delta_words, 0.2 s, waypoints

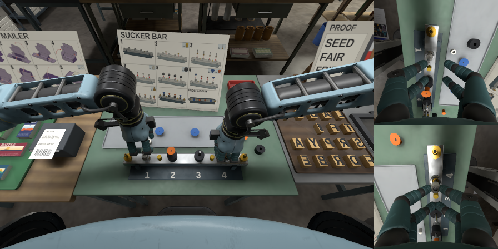R 112 450 188, 0 100 0, 0 0 -100, 11, tips 19 -14 130, 19 13 130, -19 6 128, -19 -6 128. L -128 426 207, 0 100 0, -8 0 100, 30, tips 19 23 131, 19 -23 131, -19 -22 131, -19 22 131. Base. Head 0 57. Camera 561, 0 84 54, 100 0 0

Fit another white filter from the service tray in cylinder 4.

R down 18 close 11t500509496i500484493m500493496r500507496 L left 23 down 24 away 55 ccw 15 open 1t500500500i500500500m500499500r500501500 B500500500 E499500
